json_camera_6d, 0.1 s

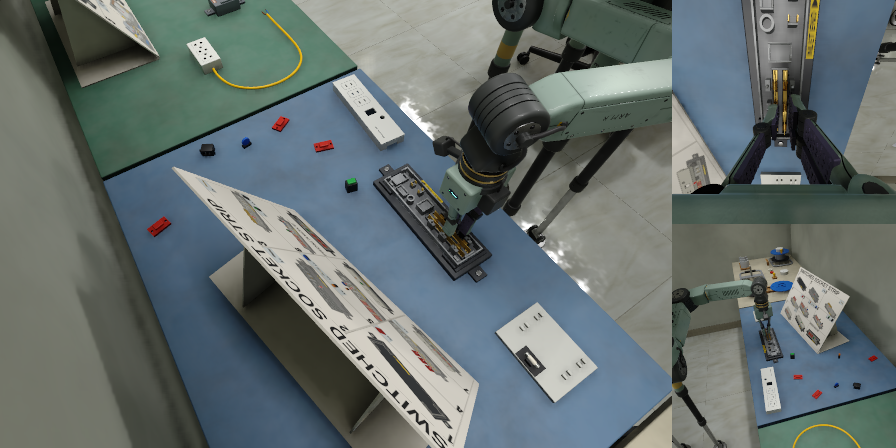R 201 -1 668, 2 50 86, 84 -47 26, 12. Base. Camera 632, -2 -51 -86
{"arm": {"position": [0.201, -0.001, 0.668], "rotation": [-0.536, -0.724, 0.434, 0.844, -0.471, 0.257], "gripper": 0.012}, "base": [0.000, 0.000, 0.000]}

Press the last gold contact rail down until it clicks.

{"arm": {"position": [0.204, -0.004, 0.667], "rotation": [-0.536, -0.724, 0.434, 0.844, -0.471, 0.257], "gripper": 0.012}, "base": [0.000, 0.000, 0.000]}
